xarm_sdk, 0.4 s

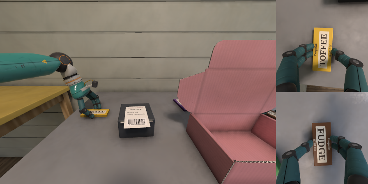R 562 -628 20, 35 -12 -93, -18 -98 6, 46, tips 0 -32 146, 12 29 146, -12 33 147. L 574 208 19, 7 -34 -94, -100 -2 -6, 47, tips 0 34 145, 12 -29 146, -12 -31 147. Base. Head 0 22. Camera 200 0 266, 93 0 -37, 0 -100 0
right.set_servo_cartesian([561.8, -627.7, 19.8, 176.2, -21.3, -9.0])
right.set_gripper_position(308)
right.move_thumb(0.0, -31.9, 145.9)
right.move_index(11.5, 29.1, 146.4)
right.move_middle(-11.5, 32.7, 147.0)
left.set_servo_cartesian([573.9, 207.8, 19.3, -176.2, -20.0, -90.2])
left.set_gripper_position(314)
left.move_thumb(0.0, 33.7, 145.4)
left.move_index(11.5, -28.8, 146.4)
left.move_middle(-11.5, -31.2, 146.7)
base.move(0.0, 0.0, 0.0)
head.move(0.0, 22.0)

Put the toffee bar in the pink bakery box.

right.set_servo_cartesian([558.6, -627.1, 24.7, 176.3, -21.1, -9.0])
right.set_gripper_position(190)
right.move_thumb(0.0, -2.6, 135.1)
right.move_index(11.5, 6.8, 139.6)
right.move_middle(-11.5, 8.3, 139.7)
left.set_servo_cartesian([573.8, 209.0, 18.8, -176.2, -19.8, -90.0])
left.set_gripper_position(193)
left.move_thumb(0.0, 3.0, 134.8)
left.move_index(11.5, -7.6, 140.3)
left.move_middle(-11.5, -9.1, 140.5)
base.move(0.1, 0.0, 0.0)
